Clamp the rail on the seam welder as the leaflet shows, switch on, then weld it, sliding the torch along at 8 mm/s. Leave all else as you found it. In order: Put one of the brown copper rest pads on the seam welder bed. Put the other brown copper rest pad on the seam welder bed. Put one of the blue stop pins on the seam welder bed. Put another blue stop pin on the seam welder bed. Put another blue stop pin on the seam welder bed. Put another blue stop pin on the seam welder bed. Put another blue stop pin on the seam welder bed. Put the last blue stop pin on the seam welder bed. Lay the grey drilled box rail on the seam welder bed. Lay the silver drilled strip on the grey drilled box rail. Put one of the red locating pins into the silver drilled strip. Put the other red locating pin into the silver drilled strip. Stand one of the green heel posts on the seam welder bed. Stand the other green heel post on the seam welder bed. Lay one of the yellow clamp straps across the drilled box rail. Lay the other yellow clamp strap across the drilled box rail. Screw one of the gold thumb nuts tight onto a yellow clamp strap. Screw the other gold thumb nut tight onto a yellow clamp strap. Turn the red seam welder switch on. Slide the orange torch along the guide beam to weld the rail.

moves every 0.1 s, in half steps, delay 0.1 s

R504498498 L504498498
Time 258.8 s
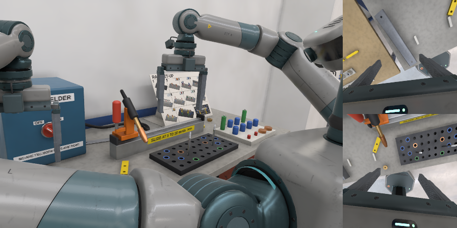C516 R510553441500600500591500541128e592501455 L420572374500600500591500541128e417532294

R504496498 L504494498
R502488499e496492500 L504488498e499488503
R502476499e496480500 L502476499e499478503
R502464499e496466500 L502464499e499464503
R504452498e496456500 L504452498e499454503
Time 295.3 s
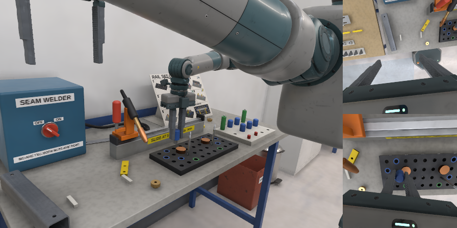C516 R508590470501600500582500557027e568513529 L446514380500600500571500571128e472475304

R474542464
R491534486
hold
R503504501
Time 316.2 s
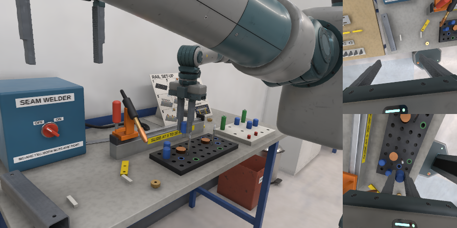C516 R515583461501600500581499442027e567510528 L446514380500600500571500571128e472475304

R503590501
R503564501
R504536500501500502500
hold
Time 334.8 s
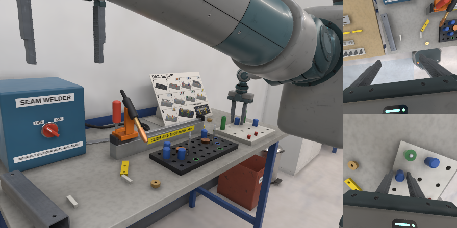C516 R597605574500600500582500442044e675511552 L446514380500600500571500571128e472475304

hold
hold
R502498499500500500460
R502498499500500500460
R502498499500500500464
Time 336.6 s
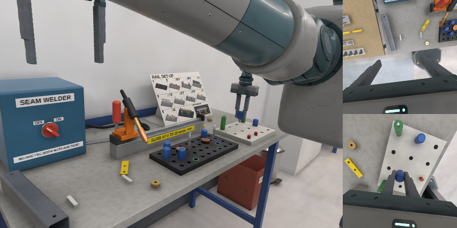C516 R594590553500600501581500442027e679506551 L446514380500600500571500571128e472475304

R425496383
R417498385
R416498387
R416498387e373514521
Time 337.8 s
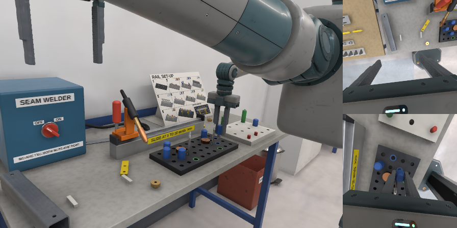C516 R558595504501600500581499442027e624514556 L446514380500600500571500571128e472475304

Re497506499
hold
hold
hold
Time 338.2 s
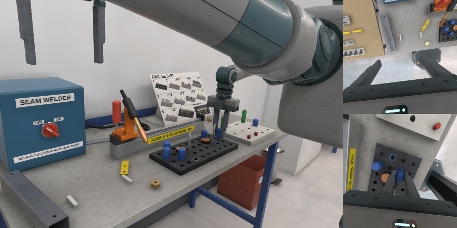C516 R558598503500600500581500442027e623516556 L446514380500600500571500571128e472475304

R502504499
R501512502
R503518501
R503518501
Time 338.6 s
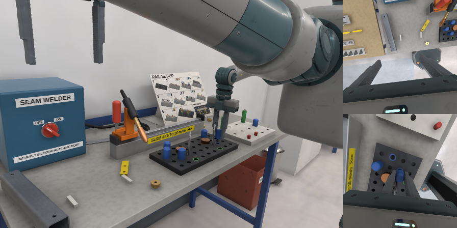C516 R558599503500600500582500442027e623516556 L446514380500600500571500571128e472475304

R502518499
R502518499
R502522499
R502522499
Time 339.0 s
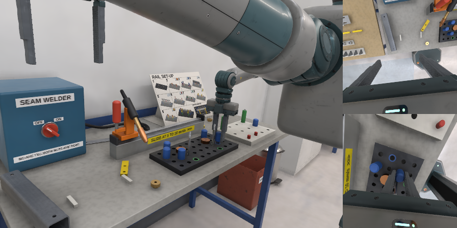C516 R558602503500600500581500442027e623519555 L446514380500600500571500571128e472475304

R502516499
R502508499
hold
hold
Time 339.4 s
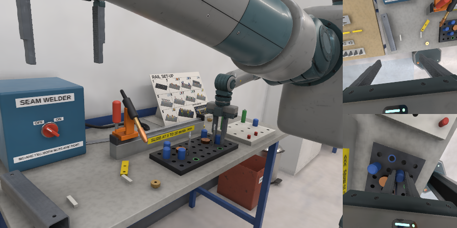C516 R558605503500600500581500442027e623521555 L446514380500600500571500571128e472475304

R502500499500500500517
hold
hold
hold
R504488500
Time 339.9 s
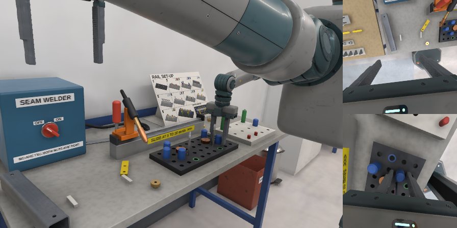C516 R558605503500600500582500442044e623521555 L446514380500600500571500571128e472475304

R503466501
R503444501
R502432499
R509428505
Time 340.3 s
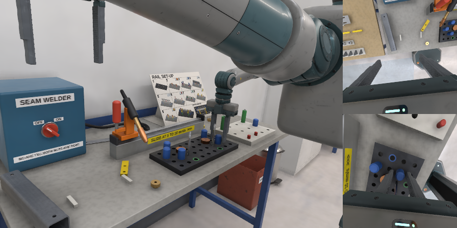C516 R558601504500600500581500442044e623518555 L446514380500600500571500571128e472475304

R519426517
R541438540e561454513
R565458567e602460514
R586478588e632474508
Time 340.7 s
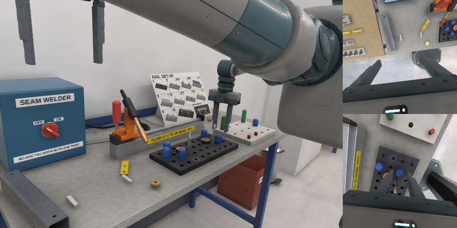C516 R560590506500600500582500442044e627511557 L446514380500600500571500571128e472475304

R597490598e644478500
R599492601
R599494601500500500500
R598492600
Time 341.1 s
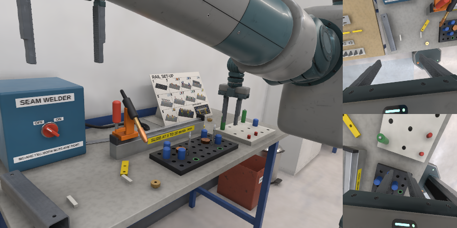C516 R576587523500600500582500442044e656506557 L446514380500600500571500571128e472475304

R599492601
R599492601
R599492601
R601494601e603486460
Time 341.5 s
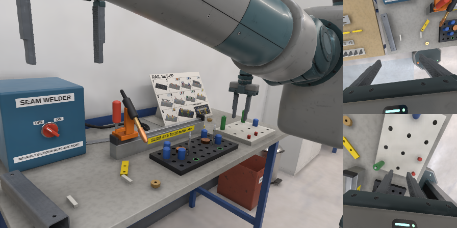C516 R590586538500600499582500442044e673505553 L446514380500600500571500571128e472475304

R601494601
R599492601
R599492601
R594498595
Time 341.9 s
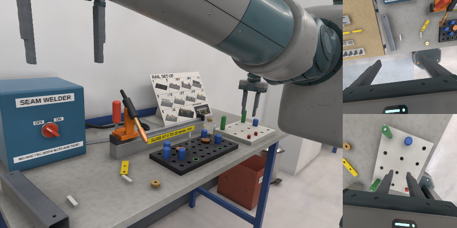C516 R608585557500600499582500442044e693503544 L446514380500600500571500571128e472475304

R585508586
R567524566
R541538540
R520540519
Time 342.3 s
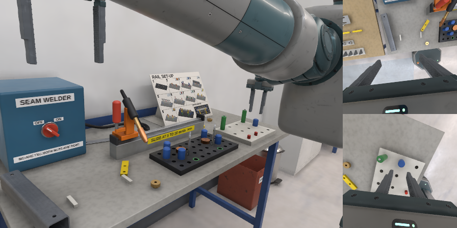C516 R621587571500600499582500442044e699504540 L446514380500600500571500571128e472475304

R507526506
hold
R501502497
hold
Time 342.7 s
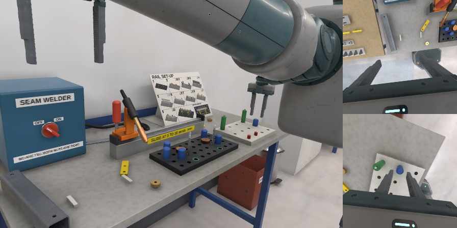C516 R623591572500600499582500442044e699504540 L446514381500600500571500571128e472475304

hold
R502516504
R503536507
R505550506
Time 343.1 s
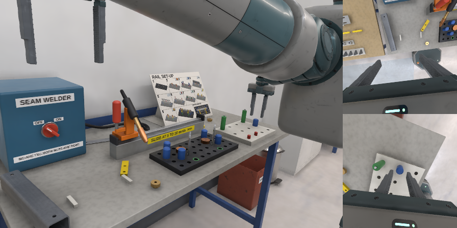C516 R623592572500600500582500442044e699505541 L446514380500600500571500571128e472475304

R504554503
R503552501
R501548497
R501532497
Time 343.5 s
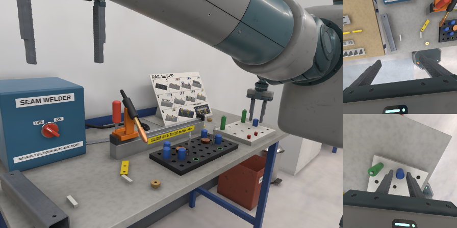C516 R623602573500600500582500442044e697507542 L446514380500600500571500571128e472475304

hold
R502504499
hold
hold
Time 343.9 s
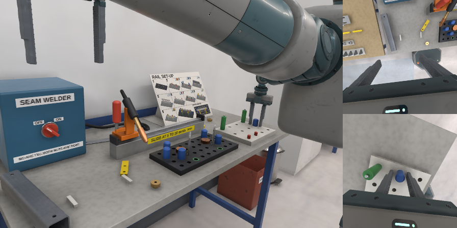C516 R623605573500600500582500442044e696508542 L446514380500600500571500571128e472475304

hold
R500498500500500500460
R500498500500500500460
R500498500500500500460
R502498499501500502490
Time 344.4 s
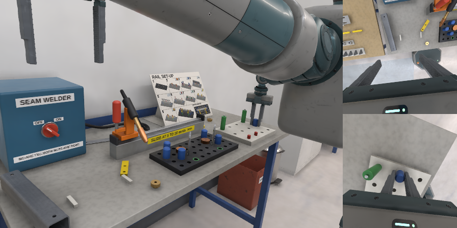C516 R623605573500600500582500442027e696508542 L446514380500600500571500571128e472475304

R502490499501500502490
R502476499500500500490
R501460497
R501448497
